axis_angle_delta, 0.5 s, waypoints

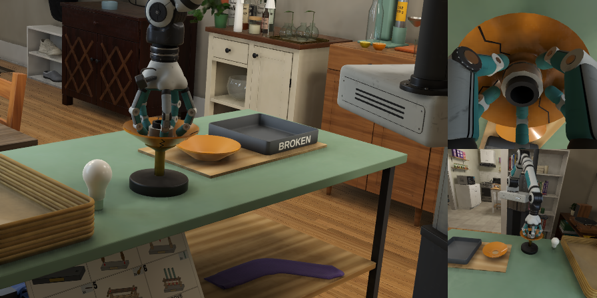R 494 443 136, 0 0 -100, 99 -16 0, 64, tips 0 -40 146, 38 -12 147, 24 33 147, -24 32 147, -38 -12 146. Camera -991 922 554, 88 -37 -28, -37 -93 7

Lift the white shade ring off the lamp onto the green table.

position: 0.0 0.0 0.0; rotation: -0.01 0.00 -1.00 29.3; gripper: 6.5; thumb: 0.0 0.0 0.0; index: 0.0 0.0 0.0; middle: 0.0 0.0 -0.1; ring: 0.0 0.0 0.0; little: -0.1 0.0 0.0
